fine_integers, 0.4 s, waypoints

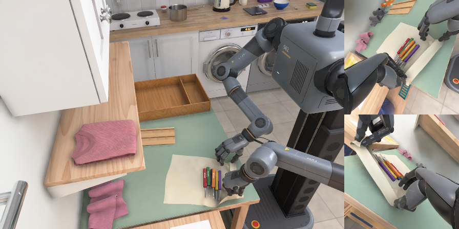R 367 75 844, 24 3 -97, 96 10 24, 40, tips 17 19 123, 26 75 125, 6 75 125, -15 75 121. L 392 253 884, -23 14 -96, -82 50 27, 0, tips 14 -39 124, 24 -49 125, 6 -51 127, -14 -42 56. Base. Camera 681 720 1699, -9 -76 -64, -99 16 -5
36679,7539,84357,19876,22046,2764,3964,1678,1898,12331,2610,7519,12490,560,7506,12470,-1512,7531,12094,39217,25329,88412,14621,-25998,-3589,0,1420,-3888,12419,2368,-4946,12462,560,-5118,12656,-1352,-4243,5627,0,0,0

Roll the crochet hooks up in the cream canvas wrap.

36654,7571,85090,19831,22035,2726,4716,1494,1366,12332,2611,7675,12490,560,7667,12471,-1513,7743,12094,39248,25366,88419,14634,-25997,-3604,0,1863,-5857,11707,2283,-3927,12019,560,-3968,12026,-1337,-4209,5694,-1,1,4
